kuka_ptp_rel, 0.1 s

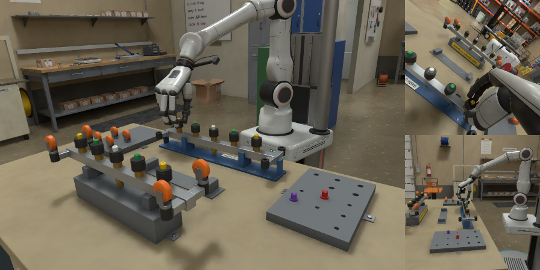R joints 15 -7 121 20 44 -64, 556 -37 109, 0 1 -100, 95 30 0, 36, tips 21 38 177, 33 95 178, 9 95 178, -14 57 93, -31 56 84. Torso joints 403. Base. Camera 1085 815 402, -56 -76 -33, -79 61 -5

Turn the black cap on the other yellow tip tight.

PTP_REL {A1 1.18, A2 2.02, A3 -2.11, A4 0.69, A5 5.13, A6 -8.87}
GRIP(36.6)
